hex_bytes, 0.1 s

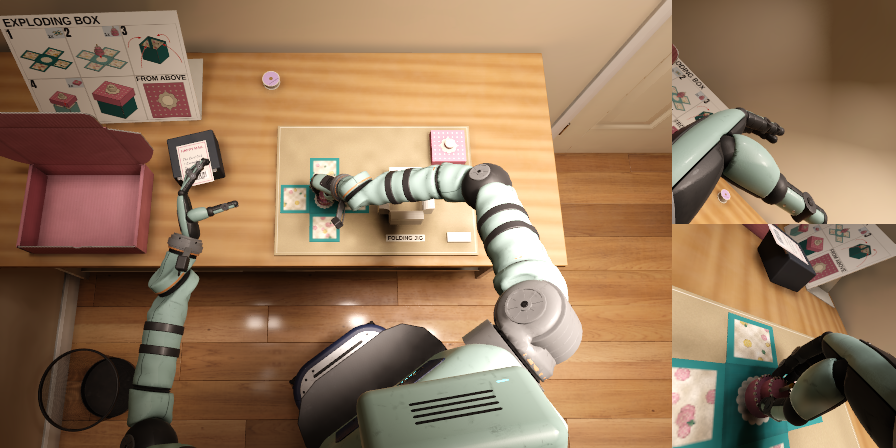R -22 1280 436, 0 100 0, -77 0 64, 21, tips 13 21 104, 17 54 105, 3 55 105. L -214 946 343, 80 -15 58, 59 11 -80, 81, tips 13 10 103, 18 -89 104, 3 -89 105. Base. Camera 2114, 1 96 27, 100 -1 0

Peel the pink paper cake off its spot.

802805821800800800ED6800800800800800800800800800800800800800800800000800800800800800800800800800800800800
